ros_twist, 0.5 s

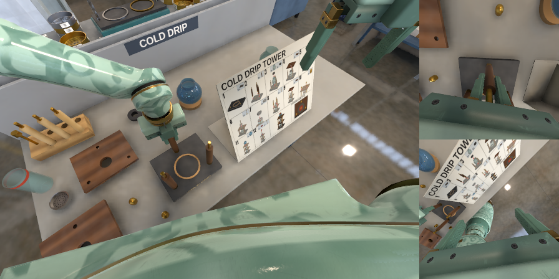R 350 -306 1100, 0 0 -100, -18 -98 0, 110. L 415 45 841, 1 0 -100, 21 -98 0, 21. Base. Camera 152 -16 1293, 45 -11 -89, -24 -97 0

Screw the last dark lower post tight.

right_twist: {linear: {x: 0.000, y: 0.000, z: 0.000}, angular: {x: 0.00, y: 0.00, z: 0.00}}
right_gripper: {position: 0.110}
left_twist: {linear: {x: 0.001, y: 0.000, z: -0.001}, angular: {x: 0.00, y: 0.00, z: -1.79}}
left_gripper: {position: 0.012}
cmd_vel: {linear: {x: 0.000, y: 0.000}, angular: {z: 0.000}}
